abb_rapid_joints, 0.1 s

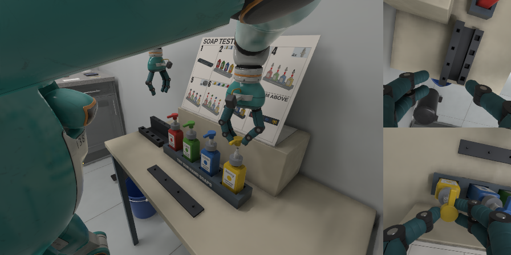R joints 107 60 -94 90 -73 79 113, 507 -200 200, 0 0 -100, -44 90 0, 16, tips 0 -16 145, 12 16 146, -12 17 147. L joints 92 76 -73 101 -79 89 -110, 464 289 221, 0 -1 -100, -91 -42 0, 50, tips 0 34 145, 12 -33 146, -12 -33 147. Torso joints 479. Base. Camera 205 -490 427, 43 78 -44, 87 -48 0
T_ROB_R: MoveAbsJ [107.0,60.0,-94.2,90.4,-72.8,78.8,113.3], vmax, fine, tool0;
T_ROB_R: g_MoveTo 16.0;
T_ROB_R: Set_thumb [0.0,-16.3,145.4];
T_ROB_R: Set_index [11.5,16.4,146.4];
T_ROB_R: Set_middle [-11.5,17.1,146.7];
T_ROB_L: MoveAbsJ [91.5,76.1,-72.7,101.4,-79.3,89.3,-109.7], vmax, fine, tool0;
T_ROB_L: g_MoveTo 49.6;
T_ROB_L: Set_thumb [0.0,34.0,145.1];
T_ROB_L: Set_index [11.5,-32.7,146.4];
T_ROB_L: Set_middle [-11.5,-32.8,146.7];
Set_torso [479.4];
Set_base [0.0,0.0,0.0];

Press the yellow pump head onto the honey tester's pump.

T_ROB_R: MoveAbsJ [106.6,60.0,-94.3,90.1,-73.0,78.5,113.1], vmax, fine, tool0;
T_ROB_R: g_MoveTo 0.4;
T_ROB_R: Set_thumb [0.0,7.7,133.4];
T_ROB_R: Set_index [11.5,-2.6,138.4];
T_ROB_R: Set_middle [-11.5,-2.8,138.7];
T_ROB_L: g_MoveTo 50.5;
T_ROB_L: Set_thumb [0.0,34.9,145.1];
T_ROB_L: Set_index [11.5,-32.8,146.3];
T_ROB_L: Set_middle [-11.5,-33.6,146.6];
Set_base [0.1,0.0,0.0];
